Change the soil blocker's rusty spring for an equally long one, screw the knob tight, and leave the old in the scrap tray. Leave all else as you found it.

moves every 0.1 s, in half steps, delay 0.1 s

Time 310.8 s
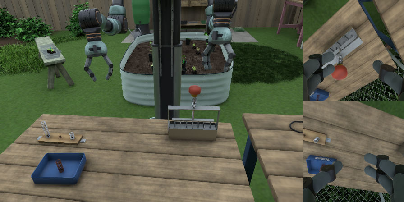C530 R443588457507596474598498520036t500473646i512526646m488526646e454552548 L561578444493597475565485425063t500541645i512461646m488461646e581554530

done
